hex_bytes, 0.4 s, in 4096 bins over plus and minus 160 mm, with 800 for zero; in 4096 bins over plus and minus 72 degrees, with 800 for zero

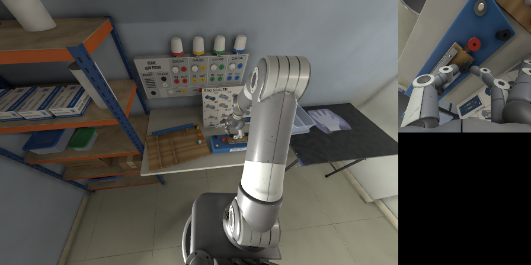R 223 737 559, 0 100 0, -71 0 70, 26, tips 0 -26 175, 30 122 160, 0 23 178, -30 117 163. Base. Camera 1683, 0 79 61, 100 0 0

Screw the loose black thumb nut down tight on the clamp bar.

8028068008017FD913EE780083D7E78007D78258007847CF8007DC829800800800
